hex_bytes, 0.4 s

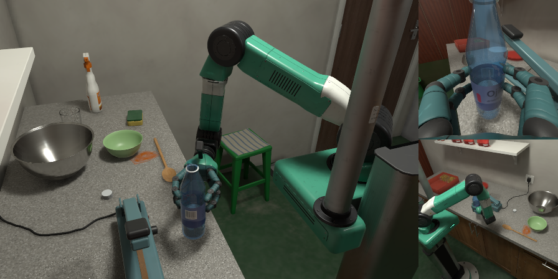R -38 571 632, -16 17 -97, -99 0 16, 55, tips 18 -37 146, 18 34 146, -18 34 146, -18 -36 146. Camera 710, 0 52 85, 100 0 0

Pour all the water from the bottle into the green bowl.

7A3A7C47A4F49879CFAE9800800800800800800800800800800800800
